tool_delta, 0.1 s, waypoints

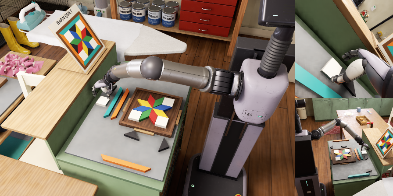R -239 932 929, 0 100 0, -94 0 35, 63, tips 13 1 105, 20 77 105, 5 77 105, -8 34 55. Base. Camera 1846, 0 71 70, 100 0 0

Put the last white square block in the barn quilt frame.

R500499527501500498501t500500500i500500500m500500500r500500500 B499500500
